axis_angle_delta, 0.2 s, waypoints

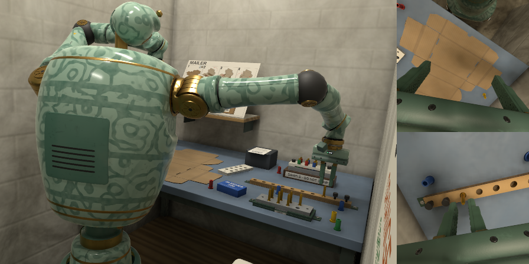R 303 -674 870, 0 1 -100, 31 95 1, 20. L 349 -15 1093, 0 0 -100, 0 100 0, 110. Base. Camera -804 -455 1203, 96 21 -18, 23 -97 7

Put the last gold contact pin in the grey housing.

right position: 0.0 0.0 -1.9; rotation: -0.90 -0.44 0.04 0.1
left position: 0.0 0.0 0.0
base: 0.0 0.0 0.0
